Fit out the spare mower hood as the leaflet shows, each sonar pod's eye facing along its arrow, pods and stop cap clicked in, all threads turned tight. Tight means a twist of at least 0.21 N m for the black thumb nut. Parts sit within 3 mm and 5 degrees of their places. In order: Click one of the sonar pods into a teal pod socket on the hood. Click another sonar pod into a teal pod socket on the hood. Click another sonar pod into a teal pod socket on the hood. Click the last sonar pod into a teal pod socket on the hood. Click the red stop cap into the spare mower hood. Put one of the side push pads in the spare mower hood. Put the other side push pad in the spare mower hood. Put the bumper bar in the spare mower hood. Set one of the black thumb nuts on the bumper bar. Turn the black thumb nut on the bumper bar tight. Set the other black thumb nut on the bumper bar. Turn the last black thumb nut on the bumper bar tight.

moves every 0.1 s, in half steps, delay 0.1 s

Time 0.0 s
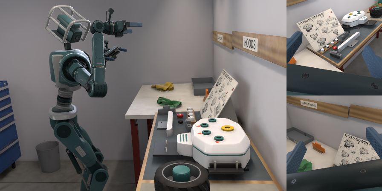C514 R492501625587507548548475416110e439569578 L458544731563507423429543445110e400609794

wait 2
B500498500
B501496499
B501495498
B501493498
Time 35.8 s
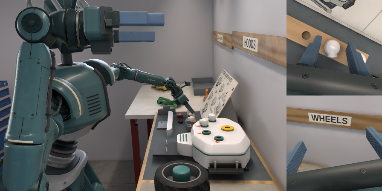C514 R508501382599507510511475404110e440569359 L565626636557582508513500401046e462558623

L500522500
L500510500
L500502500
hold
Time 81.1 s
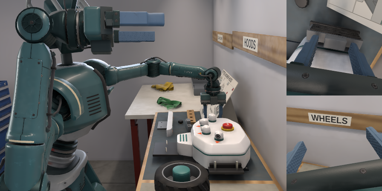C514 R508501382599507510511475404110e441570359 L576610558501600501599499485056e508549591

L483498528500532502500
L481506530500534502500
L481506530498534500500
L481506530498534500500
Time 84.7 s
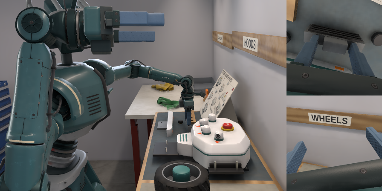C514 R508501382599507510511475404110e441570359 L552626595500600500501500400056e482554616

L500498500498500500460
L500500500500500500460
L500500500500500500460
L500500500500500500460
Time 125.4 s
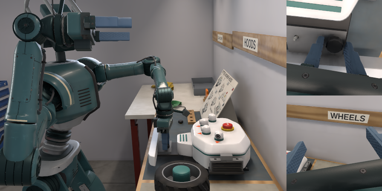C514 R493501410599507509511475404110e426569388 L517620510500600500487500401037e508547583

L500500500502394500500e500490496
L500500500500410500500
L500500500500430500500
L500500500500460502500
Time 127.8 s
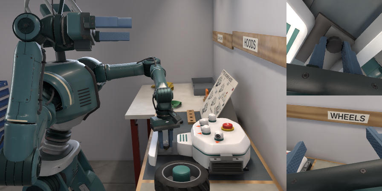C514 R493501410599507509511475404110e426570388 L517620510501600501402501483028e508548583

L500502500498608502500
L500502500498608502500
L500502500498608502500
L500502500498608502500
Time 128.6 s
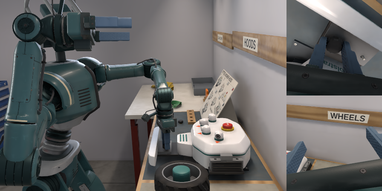C514 R493501410599507509511475404110e426570388 L517620510501600500491500600028e508550583

L498502500498608500500
L498502500498610502500
L498502500498606502500
L498502500498586502500
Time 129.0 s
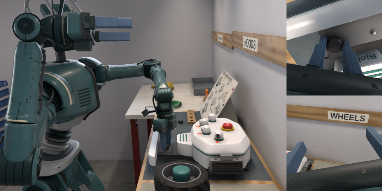C514 R493501410599507509511475404110e426570388 L517620510501600501567499574028e508550583

L498502500498562502500e500498500
L500502500498534502500
L500502500498512502500
hold
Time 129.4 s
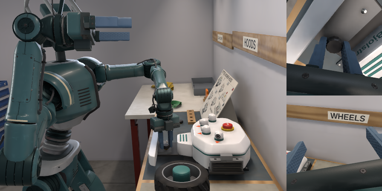C514 R493501410599507509511475404110e427570388 L517620510501600501594499533028e508550583

hold
L500502500498498502510
L500502500498498502509
L500500500
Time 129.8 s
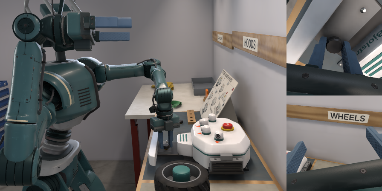C514 R493501410599507509511475404110e427570388 L517620510501600501595499532033e508550583

hold
L500498500500476500500
L500500500500432500500
L500500500502400500500
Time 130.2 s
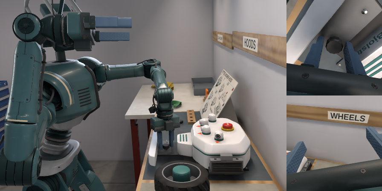C514 R493501410599507509511475404110e427570388 L517620510500600500592500540037e508550583

L500500500502392500500
L500500500500392500500
L500500500500392500500e500492498
L500500500502392500500
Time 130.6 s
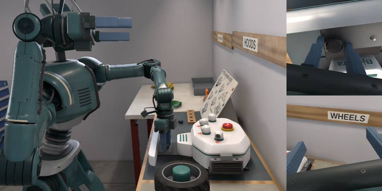C514 R493501410599507509511475404110e427570388 L517620510500600500536500593037e508550583

L500500500502392500500
L500500500500392500500
L500500500500392500500
L500500500500392500500
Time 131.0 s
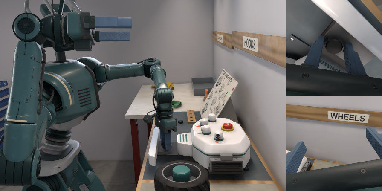C514 R493501410599507509511475404110e426569388 L517620510500600500456500590037e508549583

L500500500502392500500
L500500500502392502500
L500500500500390500500e500492498
L500500500500392500500
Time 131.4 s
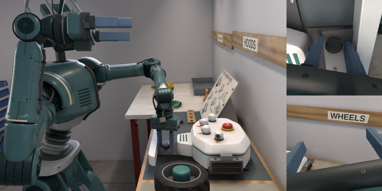C514 R493501410599507509511475404110e426570388 L517620510500600500404500528037e508549583

L500498500502392500500
L500500500502392500500
L500500500502392500500
L500500500502392500500
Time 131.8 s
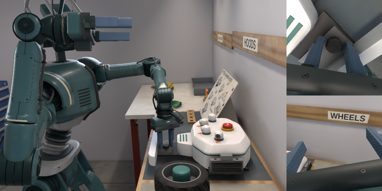C514 R493501410599507509511475404110e426570388 L517620510500600500414500448037e508548583

L500500500502392500500e500494498
L500500500500390500500
L500500500500390500500
L500500500502392500500e500490496
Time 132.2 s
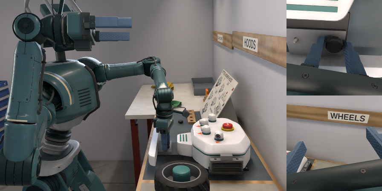C514 R493501410599507509511475404110e426569388 L517620510500600500481500402037e508547583

L500500500502392500500
L500500500500402500500
L500500500500418500500
L500500500502446502500
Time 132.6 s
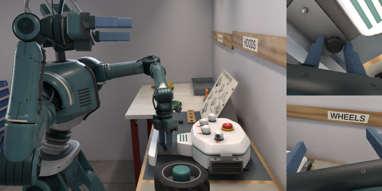C514 R493501410599507509511475404110e426570388 L517620510500600500557500418037e508546582

L500500500500476502500
L500500500500494500500
hold
hold
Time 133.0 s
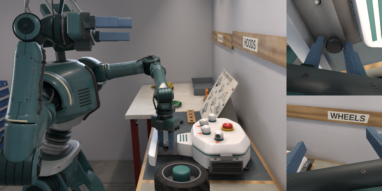C514 R493501410599507509511475404110e427570388 L517620510500600500576500435037e508546582

L500500500500502500463
hold
hold
hold
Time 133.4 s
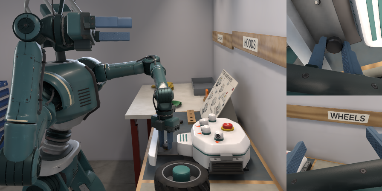C514 R493501410599507509511475404110e426570388 L517620510500600500575500434029e508546582

L500500500500524500500
L500500500498568500500
L500500500498598500500
L500500500498608500500
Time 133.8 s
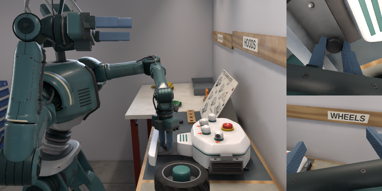C514 R493501410599507509511475404110e426570388 L517620510500600500558500418028e508546582

L500500500498608500500e500500500
L500500500498608500500
L500500500496608500500
L500500500496610500500
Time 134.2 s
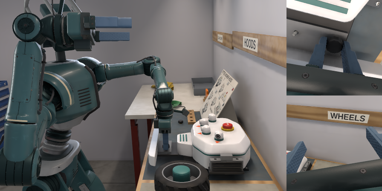C514 R493501410599507509511475404110e426570388 L517620510500600501479501402028e508547582

L500500500496608500500
L500500500496608502500
L500500500496608502500e500502502
L500500500496608502500
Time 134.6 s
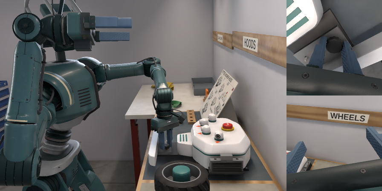C514 R493501410599507509511475404110e426570388 L517620510501600501414501450028e508548583

L500500500498608502500
L500500500498608502500
L500500500498608502500
L500500500498608502500
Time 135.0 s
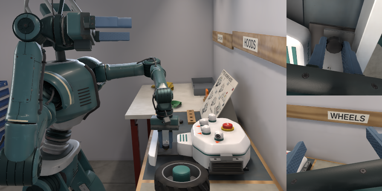C514 R493501410599507509511475404110e427570388 L517620510501600500405501530028e508549583

L500500500498608502500
L500500500498608502500e500496498
L500500500498610502500
L500502500498608500500
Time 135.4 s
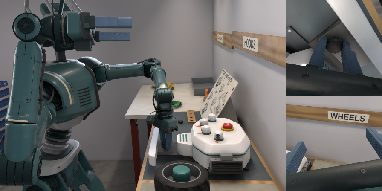C514 R493501410599507509511475404110e427570388 L517620510501600500457500590028e508549583

L500502500498608500500
L500502500498608500500
L500502500498610500500
L500502500498610502500
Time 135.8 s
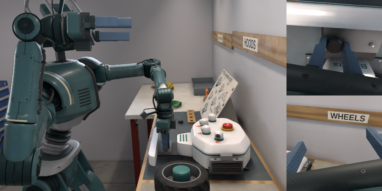C514 R493501410599507509511475404110e426570388 L517621510501600501538499593028e508550583

L500502500496600502500
L500502500496582502500
L500500500498556502500
L500500500498526502500
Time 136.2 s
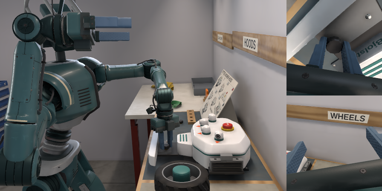C514 R493501410599507509511475404110e426570388 L517621510501600500590499543028e508551583

hold
hold
L500500500498498502510
L500500500498498502509
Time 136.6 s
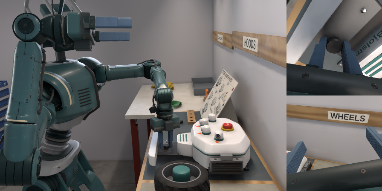C514 R493501410599507509511475404110e427570388 L517621510501600500595499532028e508551583

hold
hold
L498500500500494500500
L500500500502454500500e500492498
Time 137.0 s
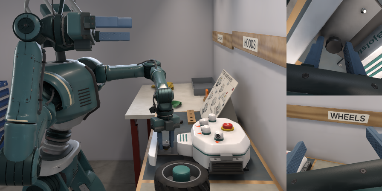C514 R493501410599507509511475404110e427570388 L517621510500600500594500533037e508551584

L500500500502412500500
L500500500502396500500
L500500500500392500500
L500500500500392500500
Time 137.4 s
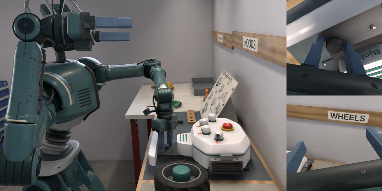C514 R493501410599507509511475404110e426569388 L517621510500600500564500577037e508550583

L498500500502392500500
L500500500502392502500e500492498
L500500500500392500500
L500500500502392500500
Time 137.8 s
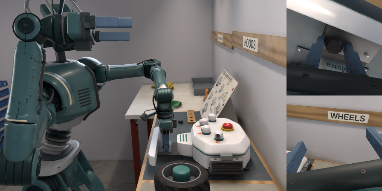C514 R493501410599507509511475404110e426570388 L517621510500600500486500599037e508550583

L500500500502392500500
L500500500500390500500
L500500500500390500500
L500500500502392500500
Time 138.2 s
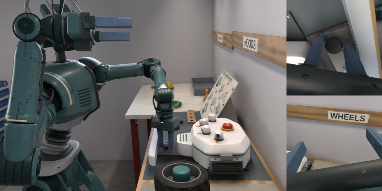C514 R493501410599507509511475404110e426569388 L517621510500600500417500556037e508549583

L500500500502394500500
L500500500502392500500e500492498
L500500500500392500500
L500500500500392500500
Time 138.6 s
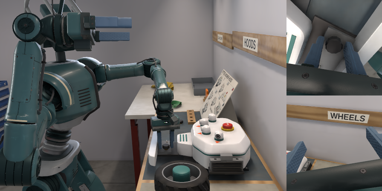C514 R493501410599507509511475404110e426569388 L517621510500600500403500477037e508549583

L500500500502390500500
L500500500502392500500
L500500500502392500500
L500500500502392502500e500490496
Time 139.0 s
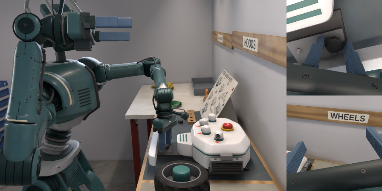C514 R493501410599507509511475404110e426570388 L517621510500600500451500413037e508548583

L500500500500392500500
L500500500502392500500
L500500500502394500500
L502500500502408500500
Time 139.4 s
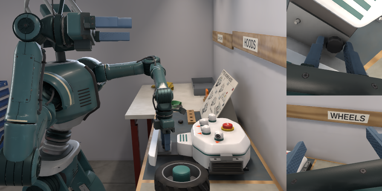C514 R493501410599507509511475404110e426570388 L517621510500600500531500405037e508547582

L500500500500430500500
L500500500500460500500
hold
hold
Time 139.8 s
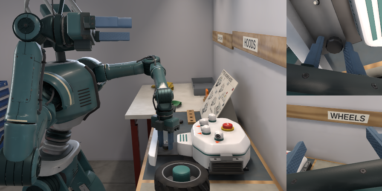C514 R493501410599507509511475404110e426569388 L517621510500600500575500434037e508546582

L500500500500500500463
hold
hold
hold
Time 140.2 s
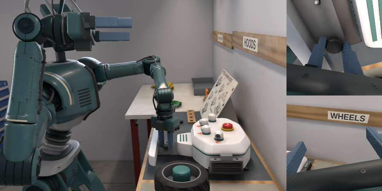C514 R493501410599507509511475404110e426569388 L517621510500600500576500435029e508546582

L500500500500508500500
L500500500500548500500
L500500500498588500500
L500500500498604500500
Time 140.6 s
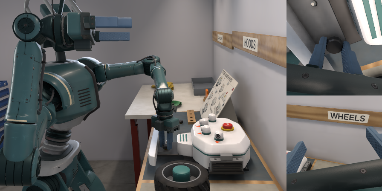C514 R493501410599507509511475404110e426570388 L517621510500600500564500424028e508546582

L500500500498608500500
L500500500498608500500e500500500
L500500500498608500500
L500500500496608500500
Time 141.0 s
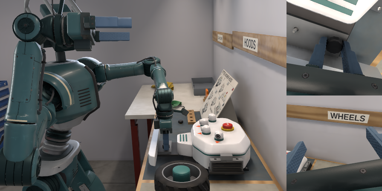C514 R493501410599507509511475404110e426570388 L517621510501600501489501401028e508547582

L500500500496610502500
L500500500496608502500
L500500500496608502500
L500500500496608502500e500498500
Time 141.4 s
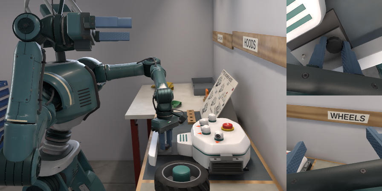C514 R493501410599507509511475404110e426570388 L517621510501600501419501441028e508549582

L500500500496608502500
L500500500498610502500
L500500500498610502500
L500500500498608502500
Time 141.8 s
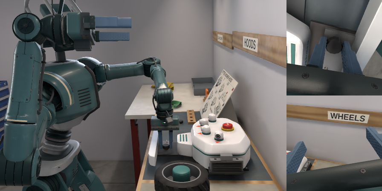C514 R493501410599507509511475404110e426570388 L517621510501600501402501520028e508549583

L500500500498608502500
L500500500498608502500
L500500500498608502500
L500500500498608500500e500498500
